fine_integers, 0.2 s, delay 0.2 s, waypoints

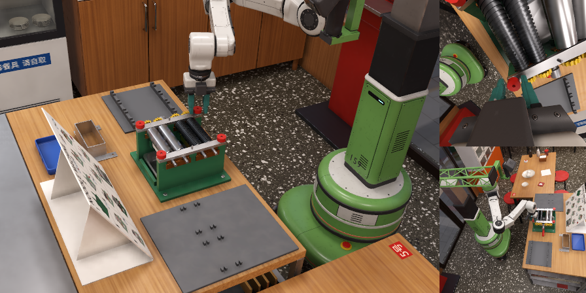R 693 -74 973, 0 0 -100, 95 -30 0, 36. Base. Camera 1356 1220 1953, -40 -68 -61, -89 46 6
69323,-7426,97295,25317,18597,-48,3553,0,0,0

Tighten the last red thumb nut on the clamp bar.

69400,-7535,97284,13864,28187,-12,3552,-16,-14,-5
